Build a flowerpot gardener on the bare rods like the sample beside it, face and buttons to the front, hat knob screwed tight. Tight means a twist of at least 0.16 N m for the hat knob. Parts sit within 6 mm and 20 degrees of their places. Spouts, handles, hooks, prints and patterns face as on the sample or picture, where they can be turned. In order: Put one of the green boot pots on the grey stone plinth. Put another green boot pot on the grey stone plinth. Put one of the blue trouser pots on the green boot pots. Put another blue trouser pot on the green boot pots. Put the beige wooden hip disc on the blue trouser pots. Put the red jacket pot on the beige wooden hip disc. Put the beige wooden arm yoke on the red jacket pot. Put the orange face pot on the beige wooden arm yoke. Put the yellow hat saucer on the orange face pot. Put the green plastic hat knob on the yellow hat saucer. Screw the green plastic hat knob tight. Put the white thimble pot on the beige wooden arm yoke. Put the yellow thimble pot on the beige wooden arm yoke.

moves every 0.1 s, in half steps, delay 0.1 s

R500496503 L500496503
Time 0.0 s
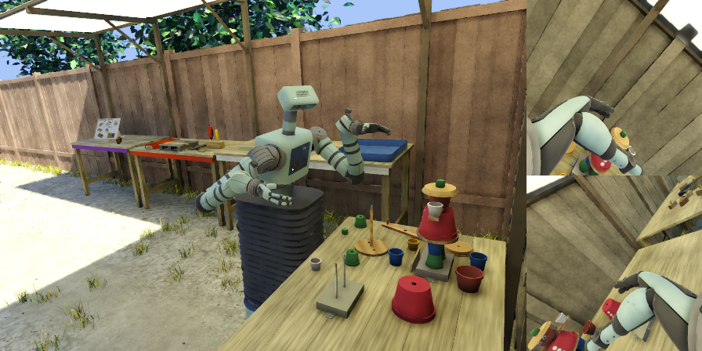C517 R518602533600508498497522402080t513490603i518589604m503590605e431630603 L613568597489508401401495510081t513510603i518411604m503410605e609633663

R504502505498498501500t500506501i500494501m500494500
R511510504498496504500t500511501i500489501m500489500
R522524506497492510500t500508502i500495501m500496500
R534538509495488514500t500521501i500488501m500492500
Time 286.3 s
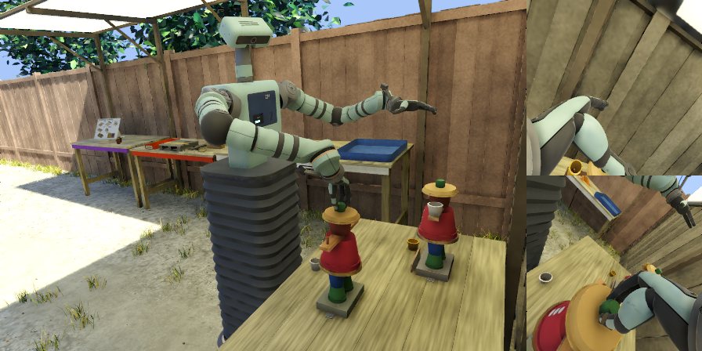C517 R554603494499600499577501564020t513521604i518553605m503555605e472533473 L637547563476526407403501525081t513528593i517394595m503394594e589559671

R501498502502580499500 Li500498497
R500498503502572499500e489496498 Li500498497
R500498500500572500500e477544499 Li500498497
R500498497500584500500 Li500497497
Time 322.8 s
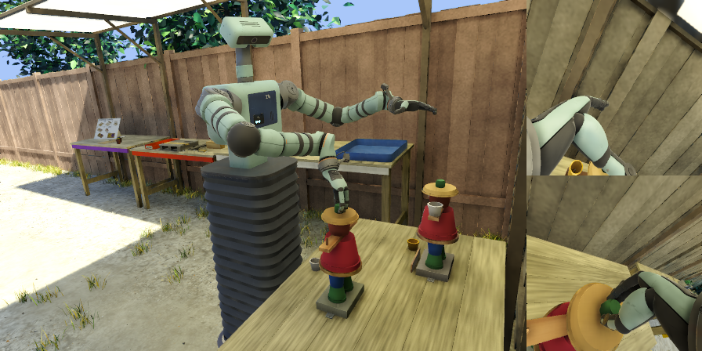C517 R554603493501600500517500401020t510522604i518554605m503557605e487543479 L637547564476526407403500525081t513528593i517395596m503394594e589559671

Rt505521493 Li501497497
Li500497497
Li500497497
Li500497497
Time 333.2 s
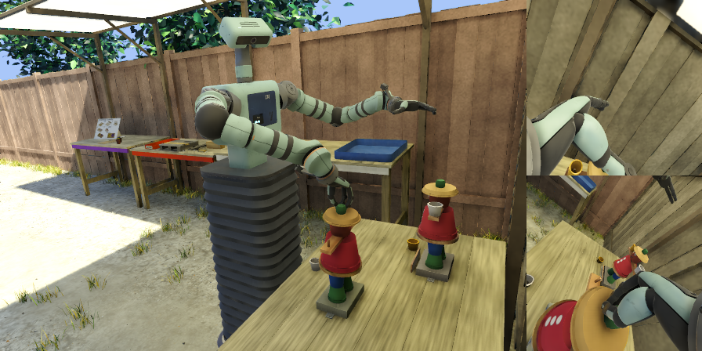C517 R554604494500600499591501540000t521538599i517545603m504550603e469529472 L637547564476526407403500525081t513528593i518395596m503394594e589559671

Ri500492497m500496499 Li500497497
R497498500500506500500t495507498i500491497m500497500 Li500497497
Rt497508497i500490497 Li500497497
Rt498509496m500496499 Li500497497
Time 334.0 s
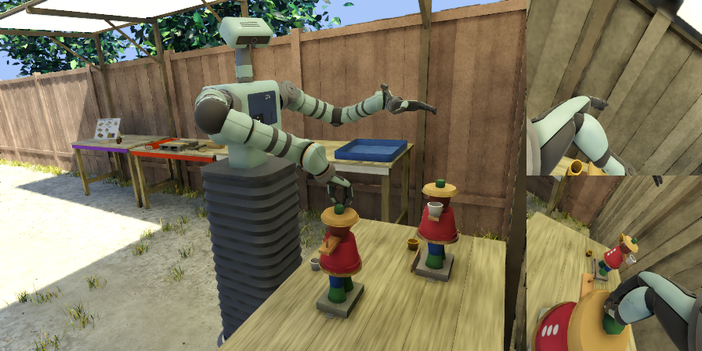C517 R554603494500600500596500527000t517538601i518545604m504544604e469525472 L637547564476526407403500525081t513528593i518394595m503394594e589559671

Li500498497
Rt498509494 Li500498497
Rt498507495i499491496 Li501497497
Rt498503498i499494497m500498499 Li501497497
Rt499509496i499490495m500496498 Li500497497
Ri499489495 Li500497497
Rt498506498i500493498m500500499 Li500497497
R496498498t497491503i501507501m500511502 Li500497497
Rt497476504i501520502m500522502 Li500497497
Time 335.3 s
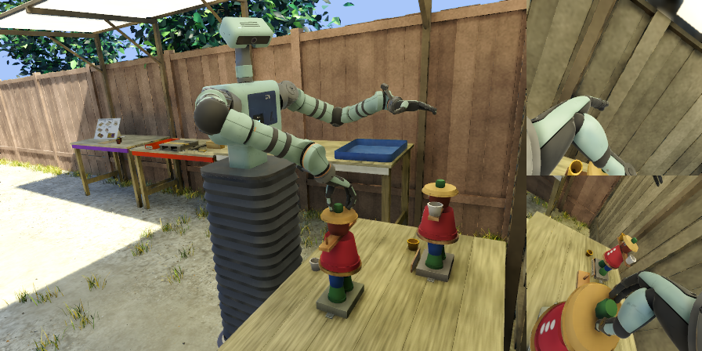C517 R554603494500600500596500527044t513510604i518568605m504566605e469525472 L637547563476526407403500525081t513528593i517394595m503394594e589559671

Rt500501500 Li501497497
Li500498497
Ri500499500 Li500498497
Rt500501500 Li500498497
Li500497497
Li500497497
Li500497497
R498492501 Li500497497
R498480501 Li501497497
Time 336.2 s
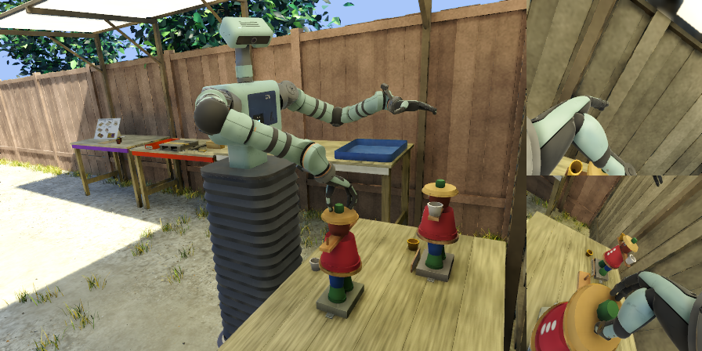C517 R554603494500600500596500527046t512510604i518569605m504569605e469525472 L637547563476526407403500525081t513528593i517395596m503394594e589559671

R497468502 Li501497497
R497460502 Li500497497
R498462501 Li500497497
R498468501 Li500497497
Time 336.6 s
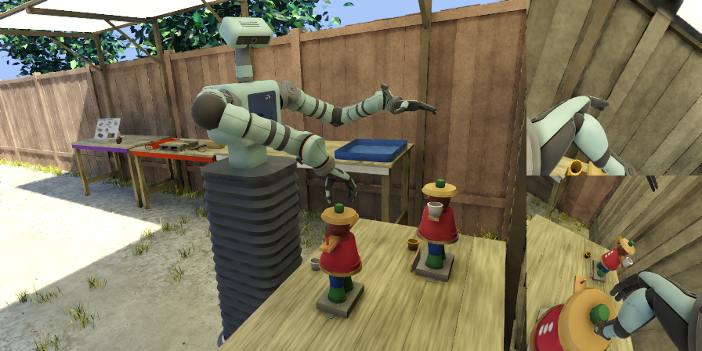C517 R554597494500600500596500527046t512510604i518569605m504569605e467522472 L637547563476526407403500525081t513528593i518394596m503394594e589559671

R500478503 Li500497497
Li500498497
R498496501 Li500498497
Li500497497
Li500497497
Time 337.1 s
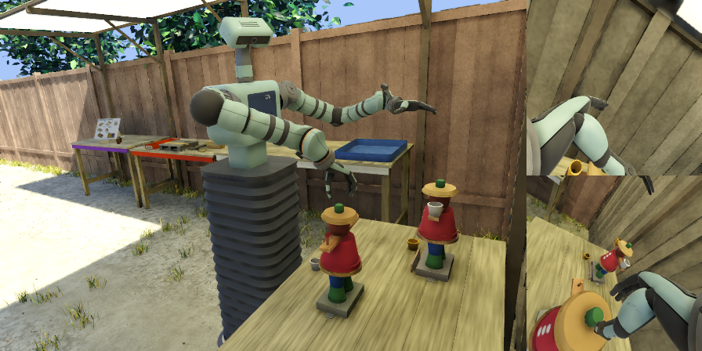C517 R554593494500600500596500527046t512510604i518569605m504569605e467520472 L637547563476526407403500525081t513528593i518394595m503394594e589559671

Li501497497
Li501497497
Li500497497
Li500497497
Li500497497
Li500497497
Li500498497
Li500498497
Li500498497
Li501497497
Li501497497
Li500497497
Li500497497
Li500497497
Li500497497
Li500497497
Li500497497
Li500497497
Li500497497
Li501497497
Li501497497
Li500498497
Li500498497
Li500498497
Li500497497
Li500497497
Li500497497
Li500497497
hold
Li501497497
Li501497497
Li500497497
Li500497497
Li500497497
Li500497497
R500496500 Li500498497
R507494500503498500500 Li500498497
R517492500503494500500 Li500498497
R530490500504488502500 Li501497497
R537488500507484502500 Li501497497
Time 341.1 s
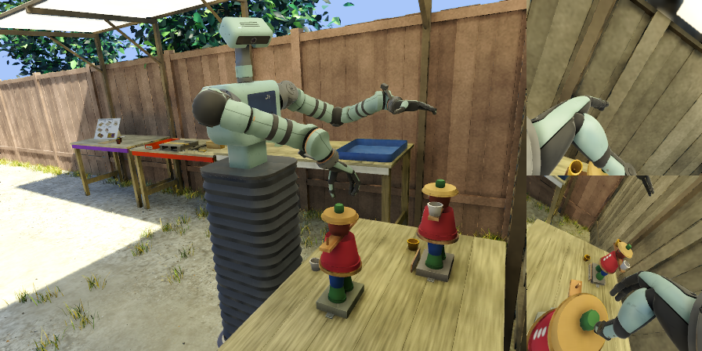C517 R558592494499600502595501531046t512510604i518569605m504569605e470521472 L637547563476526407403500525081t513528593i517395596m503394594e589559671

R536488498506478501500 Li500497497
R527490500506474501500 Li500497497
R507494502503470500500 Li500497497
R487496502499468498500 Li500497497
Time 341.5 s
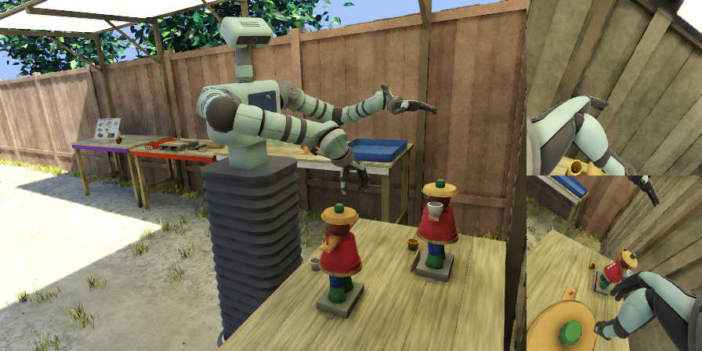C517 R564591494497600506589500546046t512510604i518569605m504569605e476525473 L637547563476526407403500525081t513528593i518395596m503394594e589559671

R470500503496470495500 Li500497497
R461502501494474495500 Li500497497
R458506504495478496500 Li500497497
R462504503496482498500 Li500497497
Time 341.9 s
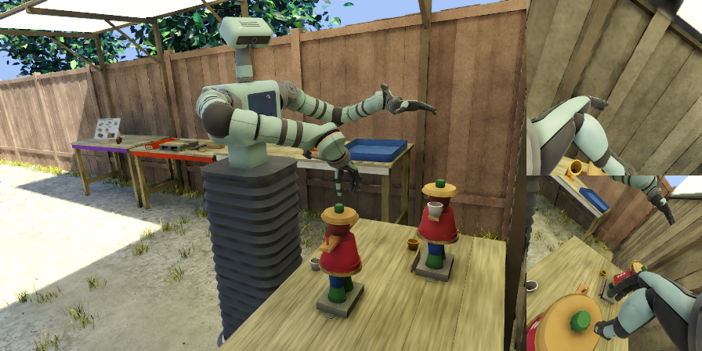C517 R557592494499600502575500566046t512510604i518569605m504569605e471528472 L637547563476526407403501525081t513528593i517394595m503394594e589559671

R472502503496486498500 Li501497497
R481502501499492498500 Li501498497
Li500498497
Li500498497
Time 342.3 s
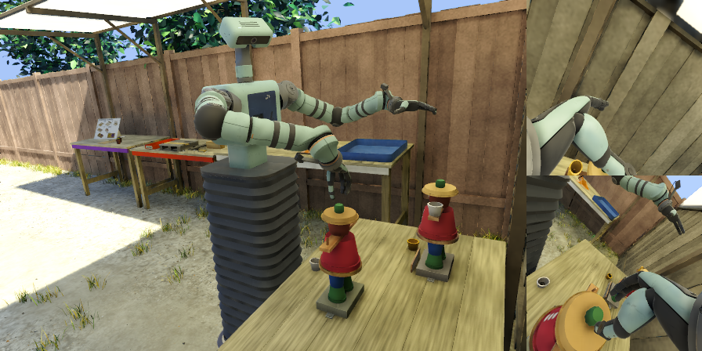C517 R553593494500600500571500571046t512510604i518569605m504569605e468529472 L637547563476526407403500525081t513528593i518394596m503394594e589559671

Li500497497
Li500497497
Li500497497
Li500497497
Li500497497
Li501497497
Li501497497
Li500497497
Li500497497
Li500497497
Li500497497
Li500498497
Li500498497
Li500498497
Li500497497
Li501497497
Li501497497
Li500497497
Li500497497
Li500497497
Li500497497
Li500497497
Li500497497
Li500497497
R497504502 Li501497497
R497514502e506504501 Li501497497
R498526501 Li500498497
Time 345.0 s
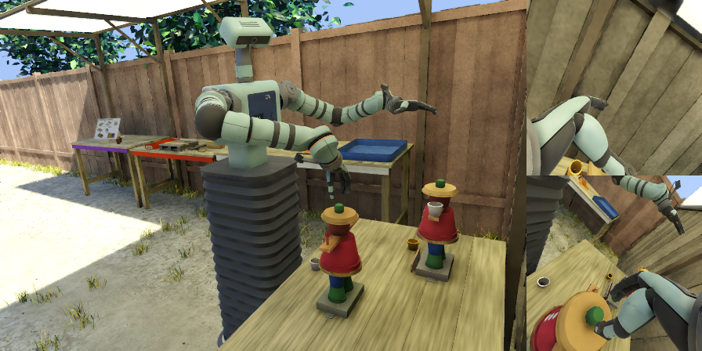C517 R553593494500600500571500571046t512510604i518569605m504569605e468529472 L637547563476526407403500525081t513528593i517394595m503394594e589559671

R498534501 Li500498497
R497534500 Li500498497
R497526500499500498500 Li500497497
R497516502 Li500497497
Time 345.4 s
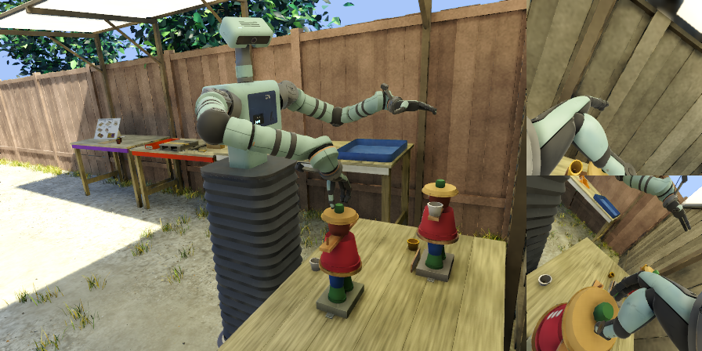C517 R553600494500600501571500571046t512510604i518569605m504569605e470532472 L637547563476526407403500525081t513528593i518395596m503394594e589559671

Li500497497
Li500497497
R498496501 Li500497497
Li501497497
Li501497497
Li500497497
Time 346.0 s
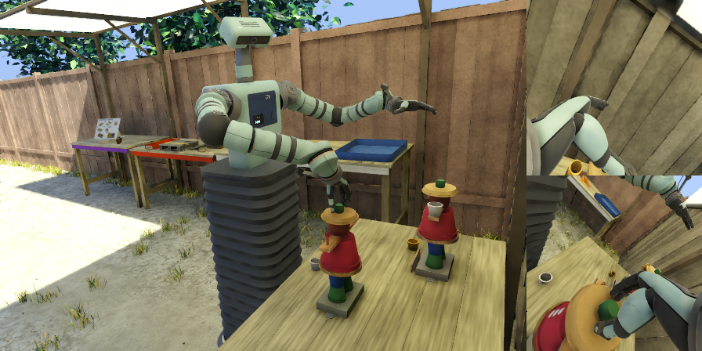C517 R553603494500600500570500571046t512510604i518569605m504569605e470534472 L637547563476526407403500525081t513528593i518394596m503394594e589559671

R500496500 Li500497497
Li500497497
Li500497497
Li500498497
Li500498497
Li500498497
Li501497497
Li501497497
Li500497497
Li500497497
Li500497497
Li500497497
Rt500505500i500495500m500495500 Li500497497
Li500497497
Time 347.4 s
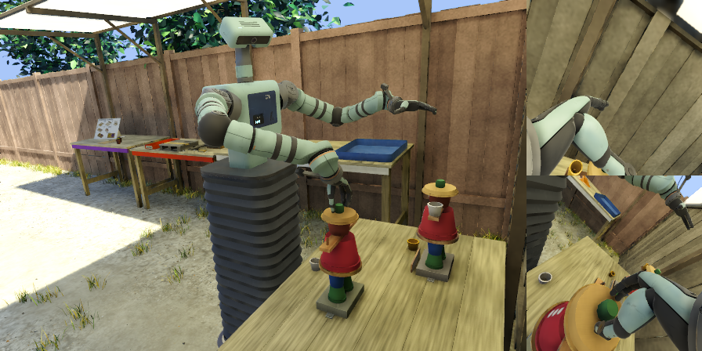C517 R553603494500600500571500571046t512510604i518569605m504569605e470534473 L637547563476526407403500525081t513528593i517394596m503394594e589559671

Rt500505500i500495500m500495500 Li500497497
Rt500504500i500495500m500495500 Li500497497
Rt500504500i500495500m500495500 Li501497497
Rt500504500i500494500m500495500 Li501498497
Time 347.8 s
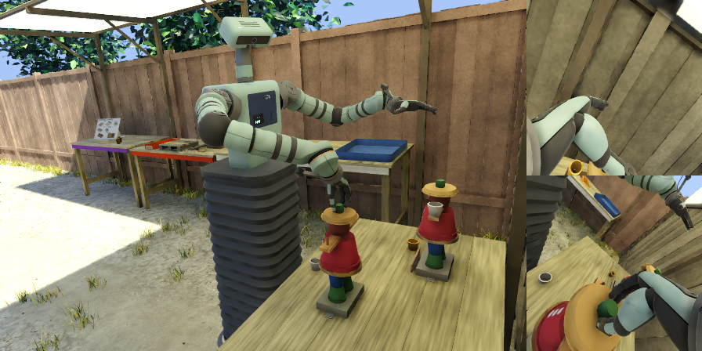C517 R553603494500600500571500571033t513516604i518562605m504562605e470534473 L637547563476526407403500525081t513528593i517394595m503394594e589559671

Rt500504500i500494500m500495500 Li500498497
Rt500504500i500494500m500495500 Li500498497
Rt500499500i500494500m500495500 Li500497497
Rt500501500i500498500m499500500 Li500497497
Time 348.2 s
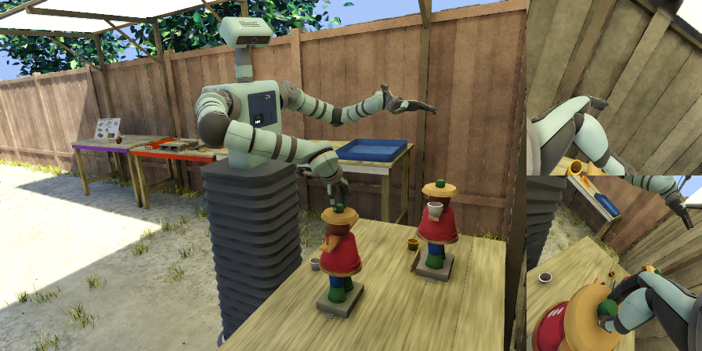C517 R553603494500600500571500571025t513518605i518556606m504556605e470534473 L637547563476526407403500525081t513528593i518395596m503394594e589559671

Rt501509498i500494498m500499499 Li500497497
Rt501519495i500490496m500497498 Li500497497
Rt502523493i499486495m501494498 Li500497497
Li501497497
R500496503500504500500i499485495m500493498 Li501497497
R498496504500512500500 Li500497497
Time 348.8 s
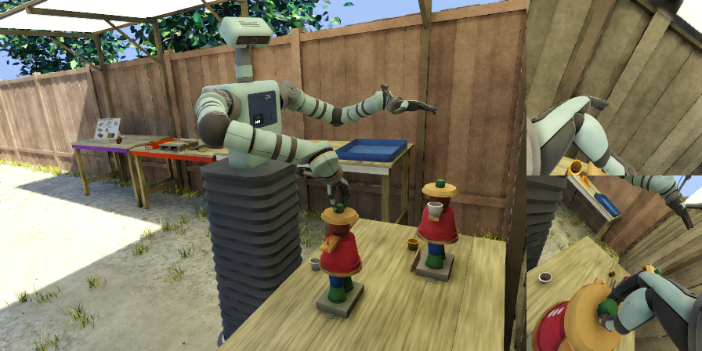C517 R553603494500600500571500571022t513520604i518555605m504555605e470534472 L637547563476526407403500525081t513528593i518394596m503394594e589559671

R497496502500522500500 Li500497497
R498496501500530500500 Li500497497
R498496501498534501500 Li500497497
R500496500500536500500e503470498 Li500498497
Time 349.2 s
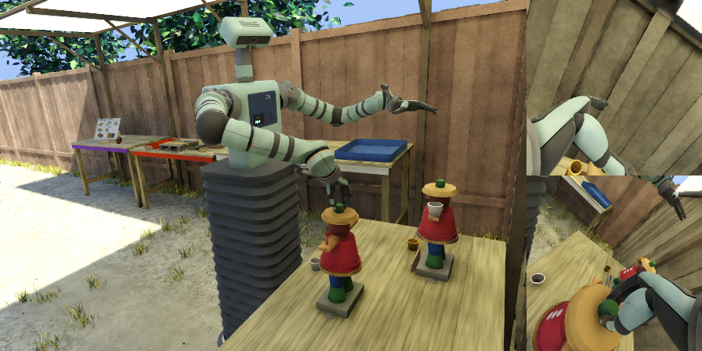C517 R553603494500600500582500557022t510520604i518554605m503555605e468530472 L637547563476526407403500525081t513528593i518394595m503394594e589559671

R500496500500536500500t507521494 Li500498497
R498496501500536500500 Li500498497
R498494501500534500500t511521494 Li500497497
R500496500502528499500 Li501497497
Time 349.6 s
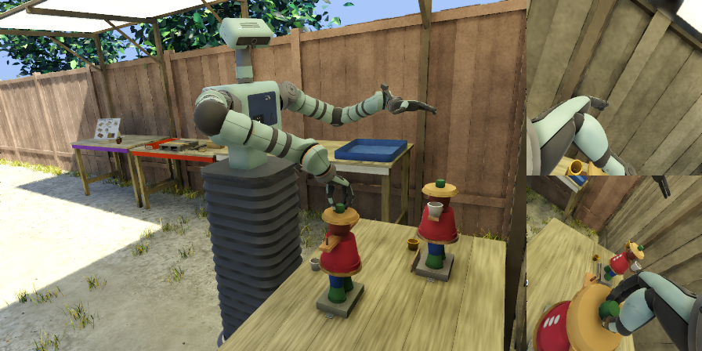C517 R553603494500600500593500536021t506521603i519553605m503556605e468525472 L637547563476526407403500525081t513528593i517395596m503394594e590559671

R499494498500518497500t515522494i498488496m500491497 Li501497497
Li500497497
R498496501500504500500 Li500497497
Rt514521493m500491496 Li500497497
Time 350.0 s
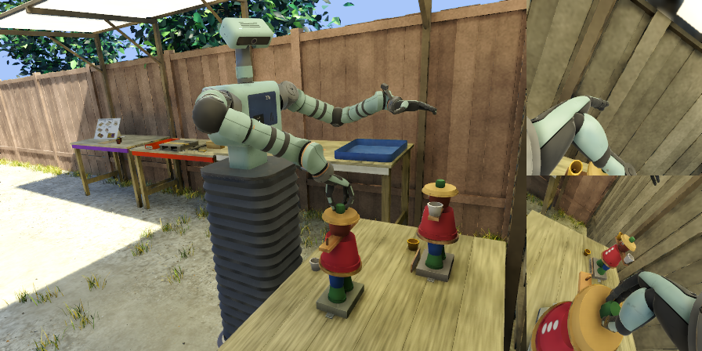C517 R553603494501600500597499523020t508521604i518552605m503557605e468525472 L637547563476526407403500525081t513528593i518395596m503394594e589559671

Li500497497
Li500497497
Li500497497
Li500497497
Li501497497
Li501497497
Li500498497
Li500498497
R497494500498504501500t512521493i499490496 Li500498497
